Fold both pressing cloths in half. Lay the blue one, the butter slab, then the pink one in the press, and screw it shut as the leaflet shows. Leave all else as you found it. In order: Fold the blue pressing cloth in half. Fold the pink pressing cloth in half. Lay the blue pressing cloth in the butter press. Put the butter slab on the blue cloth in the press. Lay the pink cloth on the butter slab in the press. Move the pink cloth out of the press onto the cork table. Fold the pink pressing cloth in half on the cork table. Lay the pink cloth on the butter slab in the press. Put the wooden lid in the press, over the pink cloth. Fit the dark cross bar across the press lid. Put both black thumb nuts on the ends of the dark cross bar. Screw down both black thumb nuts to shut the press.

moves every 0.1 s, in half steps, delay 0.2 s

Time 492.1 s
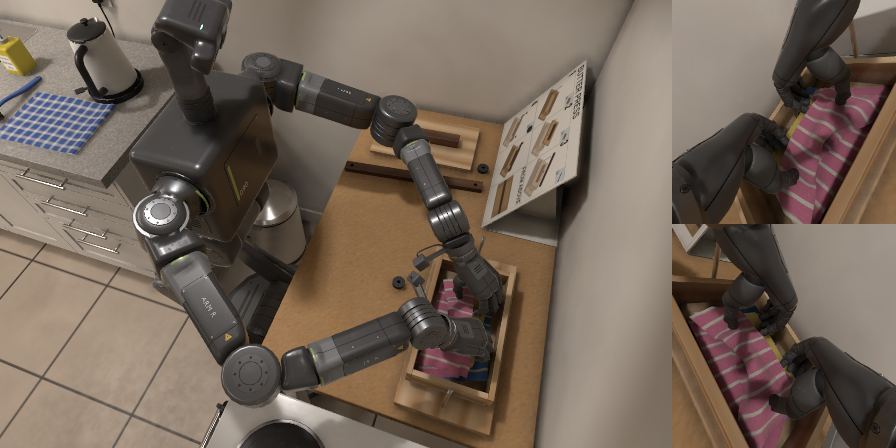C554 R552745343500600500599500516044t515517624i521576625m504577625r487577622l472579609e454692312 L561745367501600498434502575038t515480624i521428625m504427625r487426622l472425610e523694463

R494500500t500504500i500496500m500495500r500495500l500495500 L493504507t499495500i500506500m500505500r500505500l500504500
R492500500t500503500i500496500m500495500r500495500l500495500 L493504510t499495500m500505500r500505500l500505500
R490500502t500503500i500496500r500495500l500495500 L493504510t500495500i500506500m500505500r500505500l500505500
R490502502t500503500i500495500m500495500r500494500l500495500 L493504510t500495500i500507500m500505500r500505500l500505500
R493502502t500503500m500495500r500494500l500495500 L494504509t500495500i500507499m500505500r500505500l500506500
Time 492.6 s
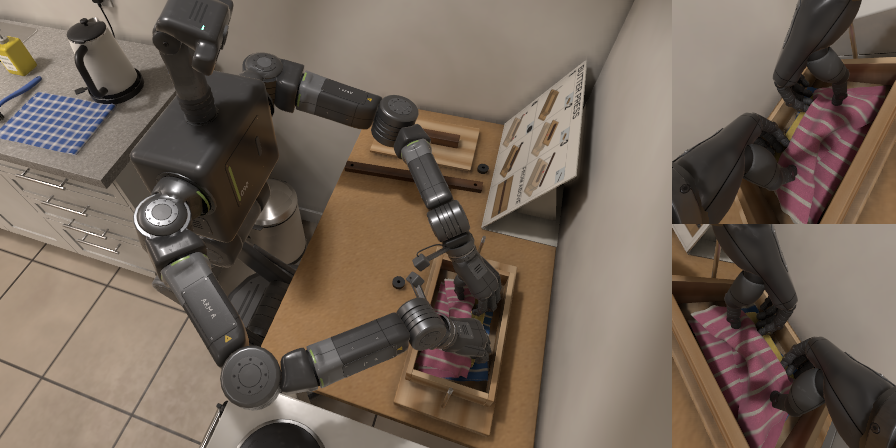C554 R551745343501600500599499516033t515523624i521572625m504570625r487570622l472572609e454692311 L561745368501600499433501575027t515474625i521431626m504433625r487433622l472430610e523693463

R493502502t500504500i500495500m500495500r500494500l500494500 L494504509t500496500i500508499m500505500r500505500l500506500
R493502502t500504500i500495500m500495500r500494500l501494500 L494504509t500495500i500508499m500505500r500505500l500506500
R492504500t500504500i500494500m500495500r500494500l501494500 Lt500496500m500505500r500505500l500506500
R492504500t500504500i500494500m500495500r500494500l500494500 L496504507t500496500i500505500m500505500r500505500l501506500
R490504502t500504500i500493499m500495500r500494500l500495500 L496504507t500496500i500505500m500505500r500505500l501506500
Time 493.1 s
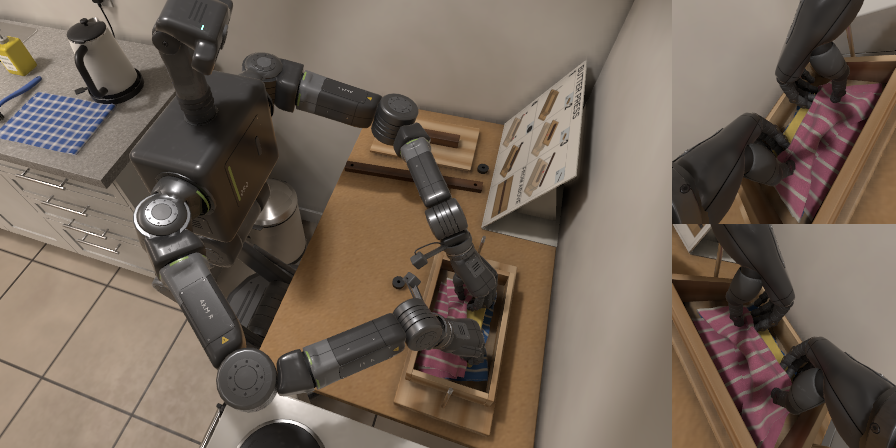C554 R550745342501600500599499516023t515527624i521568626m504562625r487561622l472563609e452692310 L560745369500600499434501575011t515466624i521441625m504441625r487441622l472439610e524693464

Rt500504500i500493499m500495500r500494500l500494500 L496504507t500496500i500505500m500505500r500505500l500506499
R492504500t500504500i500493499m500495500r500494500l500494500 L496504507t500496500i500505500m500505500r500505500l500506499
R492502500t500504500i500495500m500495500r500494500l500494500 L496504507t501495500i500506499m500505500r500505500
R492502500t500504500i500495500m500495500r501495499l500494500 L494504509t501494500i500507499m500506500r500504500
Rt500505500i500495500m500495500 Lt500492499i499502499r500503500
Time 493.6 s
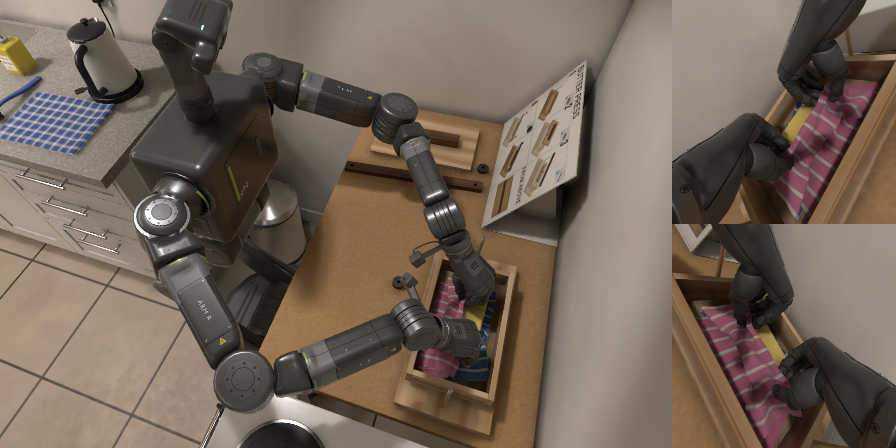C554 R548745342501600500599499516009t515533624i521560625m504555625r487552622l472554610e451692309 L559745370500600499434501575000t514462625i521446626m504448626r487449622l472449609e524694465

R496504499t499505500i500494500m500495500 Lt500494499i499505499m500502499
Rt499505500i500493500m500495500 Lt501487495i499508497m500504497
Rt499506500i500492499m500500499 Lt502481493i499512496m500506497
Rt499507500i500492498 Lt502478492i498514495m501507497
Ri499495498m500498499
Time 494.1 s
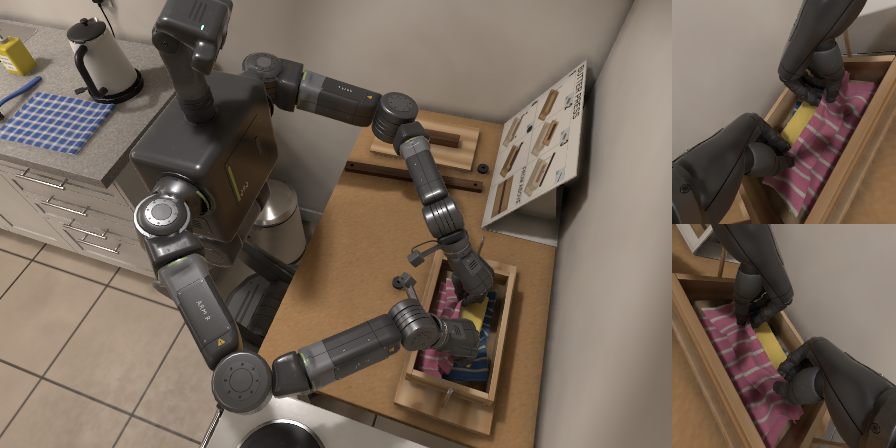C554 R548745343501600500599499516000t516537625i521555627m504550626r488547621l472549610e451692309 L558745370500600499434501575000t515461626i522447627m504451626r487453622l472451609e524694466

Rt500510496i499492497m500494498 Lt501480493
Rt501516494i498489496m501492498 L502506507
Rt501521492i499487496m501491497
R496504499t501521492 L502504507
R496500499 L502500507
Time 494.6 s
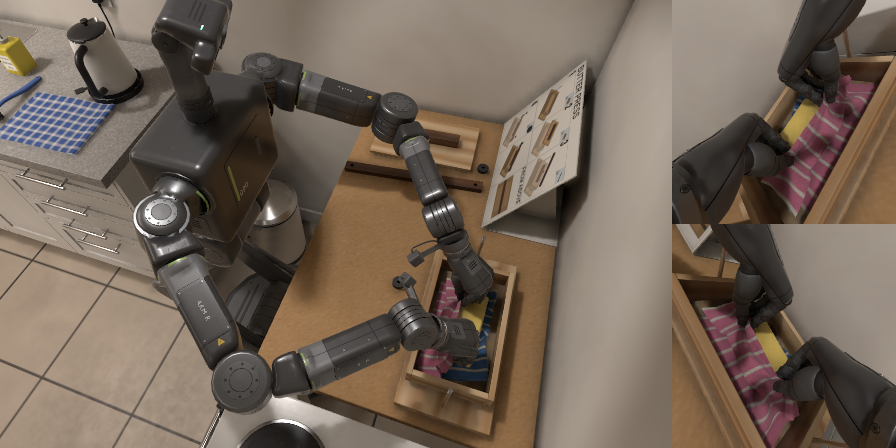C554 R548745343501600500599499516000t516538626i521552626m503549626r488547621l472549610e451692309 L558745370500600499434501575000t515460625i521447626m504451626r487453622l472451609e524694466

R496490499 L502490507
R497476500 L502476507
R499456501i497487495 L502456507
R499442501 L499442507
R497434500 L500434506
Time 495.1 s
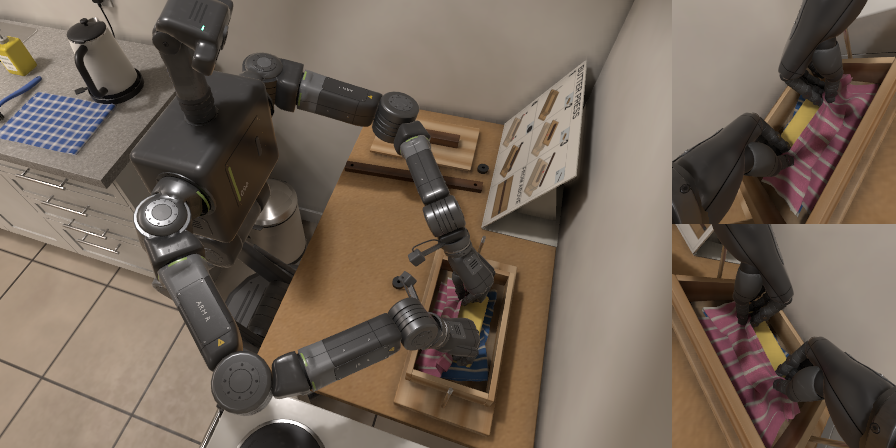C554 R547743342500600500599500516000t517540625i523553626m503548626r488547621l472549610e451691309 L558743370500600499434500575000t515460625i521447626m504451626r487453622l472451609e524693466

R497434500 L500436506
R499452499 L501456504
L500480506
L500496506
hold
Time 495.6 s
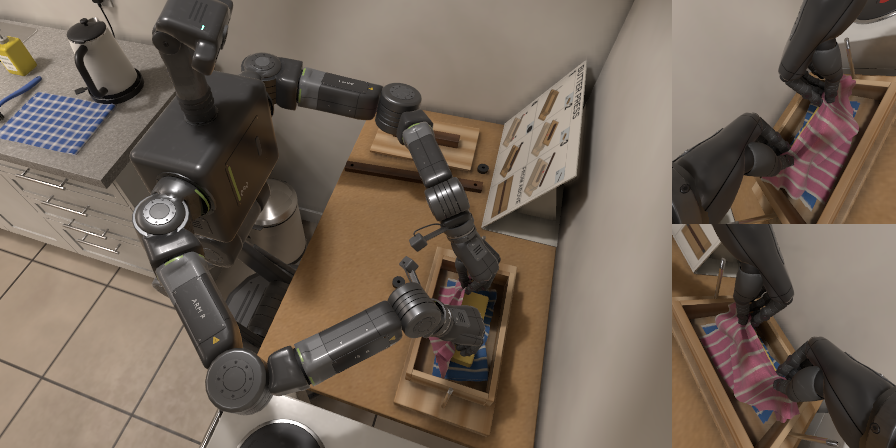C554 R547729342500600500599500516000t517540625i523553627m503548626r488547621l472549610e451686308 L558729370500600499434501575000t515460625i521447626m504451626r487453622l472451609e525686466

hold
hold
hold
R491460497 L493462504
R483426495500502500500 L482428502e506458497
R469406495501504501500e486456486 L466408501500498503500
